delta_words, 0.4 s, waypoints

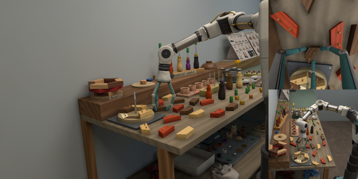R 110 385 1226, -15 99 -5, 29 0 -96, 59, tips 0 -36 200, 31 18 199, -31 18 200. Base. Camera 403, -2 22 98, 100 7 0

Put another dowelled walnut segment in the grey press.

R up 1 tipaway 0 close 11t500505500i496498500m505497500 B500500500
